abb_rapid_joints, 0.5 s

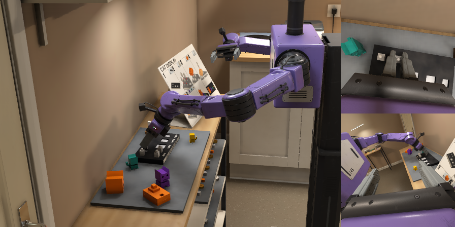R joints 133 127 45 136 126 78 -87, 326 -219 273, 15 99 -7, 97 -16 -19, 94. L joints 81 55 83 101 38 61 35, 613 227 64, 56 -8 -83, -15 -99 0, 15. Torso joints 789. Base. Camera 260 1917 893, 13 -91 -38, -99 -13 -4
T_ROB_R: MoveAbsJ [132.9,126.8,45.2,135.7,125.5,78.3,-86.9], vmax, fine, tool0;
T_ROB_R: g_MoveTo 94.0;
T_ROB_L: MoveAbsJ [80.6,54.8,82.6,101.4,38.0,60.7,35.3], vmax, fine, tool0;
T_ROB_L: g_MoveTo 15.0;
Set_torso [788.6];
Set_base [0.0,0.0,0.0];

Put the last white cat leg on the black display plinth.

T_ROB_L: MoveAbsJ [79.9,54.6,82.3,101.0,37.5,59.8,36.0], vmax, fine, tool0;
T_ROB_L: g_MoveTo 7.1;
